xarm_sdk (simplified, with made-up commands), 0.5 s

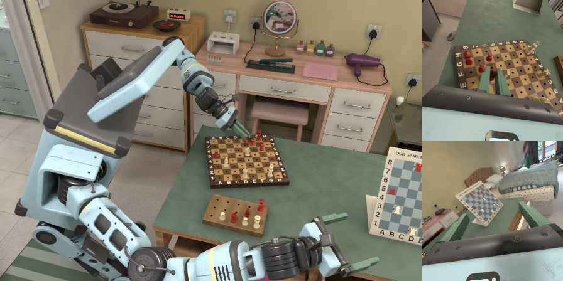R 786 -453 1169, 93 35 -8, 34 -93 -15, 110. L 582 168 1014, 74 -29 -61, -35 -94 1, 13. Base. Camera 431 -981 1848, 1 80 -60, 100 0 2
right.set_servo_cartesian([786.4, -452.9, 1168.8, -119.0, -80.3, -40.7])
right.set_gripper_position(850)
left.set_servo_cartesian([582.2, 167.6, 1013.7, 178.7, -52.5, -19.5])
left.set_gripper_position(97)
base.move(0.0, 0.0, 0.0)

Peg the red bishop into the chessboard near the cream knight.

right.set_servo_cartesian([786.6, -453.4, 1168.4, -118.9, -80.3, -40.8])
left.set_servo_cartesian([586.3, 177.1, 996.9, 179.5, -52.5, -19.5])
left.set_gripper_position(0)
